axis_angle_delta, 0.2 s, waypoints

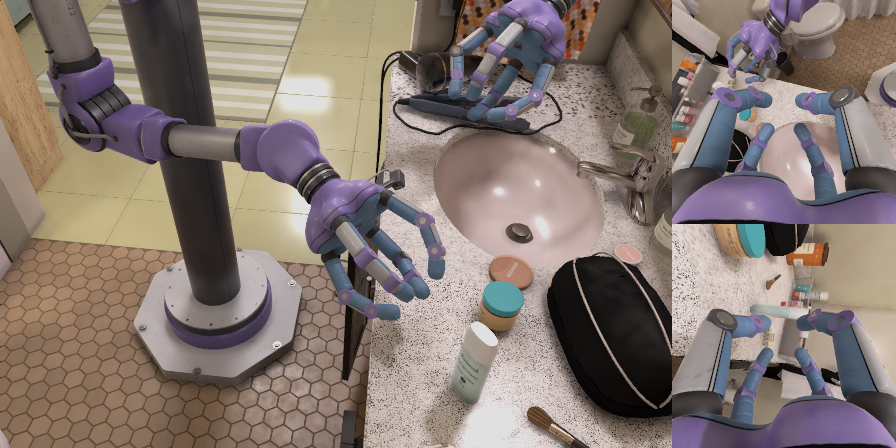R 703 -367 107, 89 -37 -26, -9 -72 69, 57, tips 0 -39 179, 38 0 179, 0 38 179, -38 0 179. L 671 -40 199, -26 -79 -55, -96 22 14, 51, tips 0 36 179, 36 0 179, 0 -35 178, -36 0 179. Camera 823 -827 674, -32 64 -70, 89 46 2

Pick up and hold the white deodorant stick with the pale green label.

right position: 2.4 0.3 -1.7; rotation: 0.19 0.14 -0.97 8.5; gripper: 5.7; thumb: 0.0 0.0 0.0; index: 0.0 0.0 0.0; middle: 0.0 0.0 0.0; ring: 0.0 0.0 0.0
left position: -0.4 -1.0 0.0; rotation: -0.66 -0.33 -0.68 4.8; gripper: 5.2; thumb: 0.0 0.1 0.0; index: 0.0 0.0 -0.1; middle: 0.0 0.0 0.0; ring: 0.0 0.0 -0.1
